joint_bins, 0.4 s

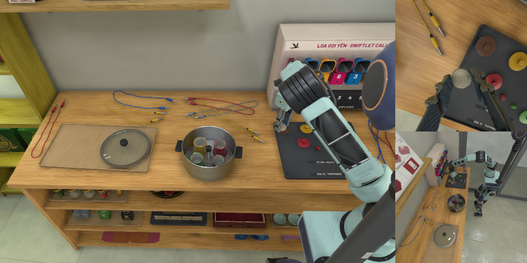R joints -52 53 -56 95 49 60 -60, 544 136 126, 1 -1 -100, 66 -75 1, 38. Torso joints 402. Base. Camera -319 443 1006, 68 4 -73, 3 -100 -3

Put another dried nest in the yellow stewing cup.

98 132 126 110 126 140 170 70 127 128 128 128
